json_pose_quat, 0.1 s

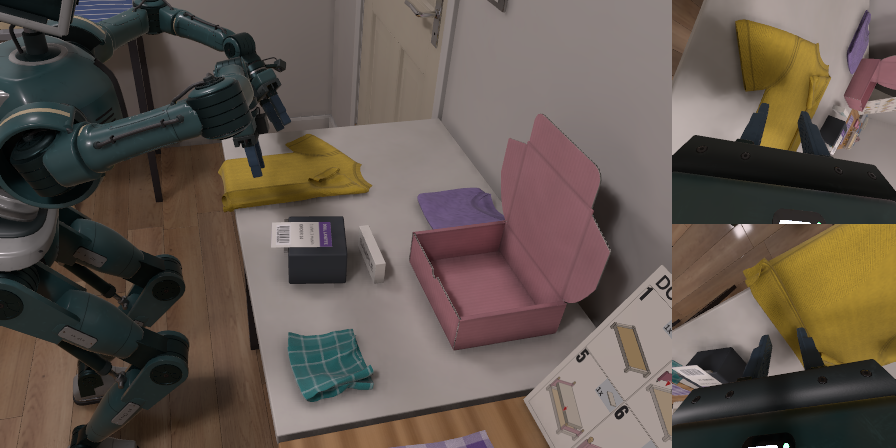R 419 -41 80, 18 -21 -96, 24 96 -16, 36. L 503 148 79, 39 -58 -71, 22 -69 69, 42. Base. Camera 294 -1206 830, 20 76 -61, 97 -23 3
{"right": {"position": [0.419, -0.041, 0.080], "rotation": [0.103, 0.113, 0.984, -0.093], "gripper": 0.036}, "left": {"position": [0.503, 0.148, 0.079], "rotation": [0.349, 0.909, 0.175, 0.145], "gripper": 0.042}, "base": [0.000, 0.000, 0.000]}

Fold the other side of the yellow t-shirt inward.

{"right": {"position": [0.451, -0.045, 0.080], "rotation": [0.101, 0.172, 0.977, -0.073]}, "left": {"position": [0.477, 0.160, 0.080], "rotation": [0.346, 0.917, 0.142, 0.135], "gripper": 0.046}}
